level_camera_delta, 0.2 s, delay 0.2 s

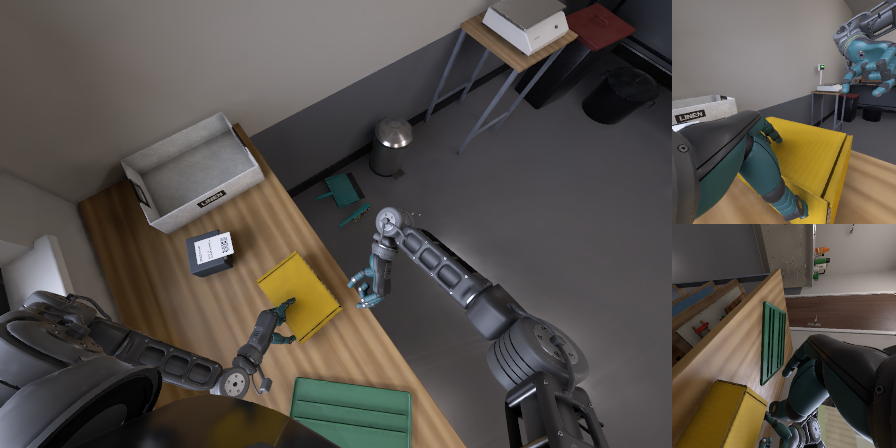R 55 729 81, -71 63 -31, 40 0 -92, 26, tips 15 19 124, 15 75 126, 6 43 74, -10 40 66. L -127 817 23, 55 80 25, 3 28 -96, 64, tips 16 8 122, 15 -98 126, 6 -43 74, -10 -40 66. Base. Head 26 69. Camera 895, 0 93 36, 100 0 0

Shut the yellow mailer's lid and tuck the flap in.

R501500500500500500499t500500501i500500500m500500499r500500500 L500506498499500500485t500499500i500508501m500500499r500500500
